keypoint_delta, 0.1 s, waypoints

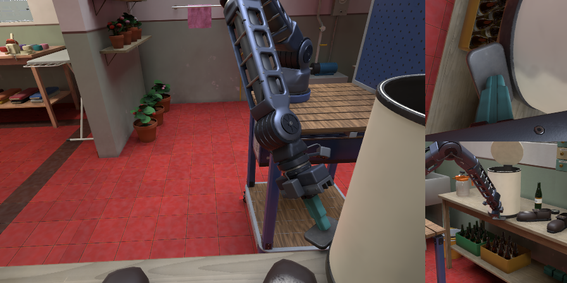R 225 416 380, 39 76 -52, 46 -65 -61, 0. Camera 1245, -1 48 88, 100 3 0

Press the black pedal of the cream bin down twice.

R500477499498501503498502502
